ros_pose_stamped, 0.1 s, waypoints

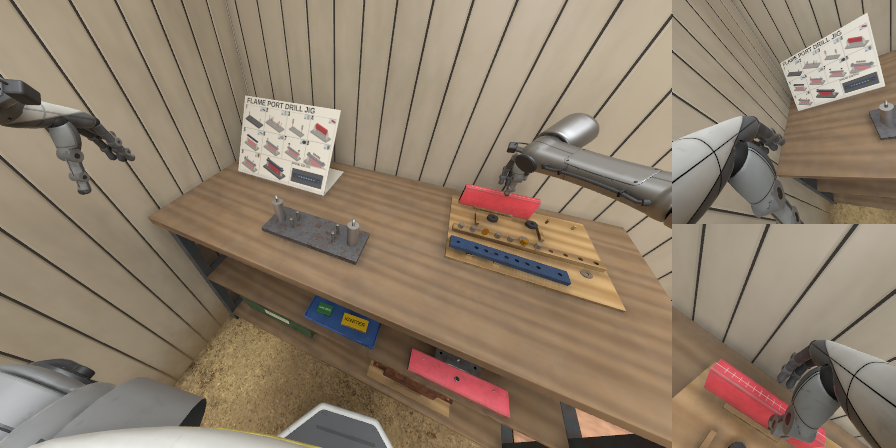R 846 -367 107, 0 -1 -100, 98 -18 0, 47, tips 13 19 134, 26 82 136, 7 82 135, -11 44 71. L 415 561 284, 0 0 -100, -94 -35 0, 104, tips 9 10 133, 25 -112 135, 6 -113 135, -11 -113 131. Base. Camera 135 21 518, 70 17 -69, 24 -97 0
right_pose: {position: {x: 0.8463, y: -0.3668, z: 0.1073}, orientation: {x: 0.769, y: 0.639, z: -0.001, w: 0.003}}
right_gripper: {position: 0.0466}
right_thumb: {thumb_x: 0.0135, thumb_y: 0.0195, thumb_z: 0.1337}
right_index: {index_x: 0.0257, index_y: 0.0823, index_z: 0.1356}
right_middle: {middle_x: 0.0067, middle_y: 0.0822, middle_z: 0.1352}
right_ring: {ring_x: -0.0105, ring_y: 0.0437, ring_z: 0.0714}
left_pose: {position: {x: 0.4149, y: 0.5612, z: 0.2837}, orientation: {x: -0.821, y: 0.571, z: -0.001, w: 0.000}}
left_gripper: {position: 0.1037}
left_thumb: {thumb_x: 0.0088, thumb_y: 0.0099, thumb_z: 0.1331}
left_index: {index_x: 0.0249, index_y: -0.1125, index_z: 0.1348}
left_middle: {middle_x: 0.0065, middle_y: -0.1126, middle_z: 0.1353}
left_ring: {ring_x: -0.0114, ring_y: -0.1133, ring_z: 0.1313}
base: {forward: 0.0000, left: 0.0000, turn_left: 0.000}

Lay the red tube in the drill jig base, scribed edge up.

right_pose: {position: {x: 0.8460, y: -0.3655, z: 0.0776}, orientation: {x: 0.769, y: 0.639, z: -0.001, w: 0.003}}
right_gripper: {position: 0.0324}
right_thumb: {thumb_x: 0.0148, thumb_y: 0.0251, thumb_z: 0.1338}
right_index: {index_x: 0.0257, index_y: 0.0723, index_z: 0.1356}
right_middle: {middle_x: 0.0067, middle_y: 0.0736, middle_z: 0.1352}
right_ring: {ring_x: -0.0105, ring_y: 0.0437, ring_z: 0.0715}
left_pose: {position: {x: 0.4148, y: 0.5618, z: 0.2835}, orientation: {x: -0.818, y: 0.575, z: 0.000, w: -0.001}}
base: {forward: 0.0001, left: 0.0009, turn_left: 0.001}
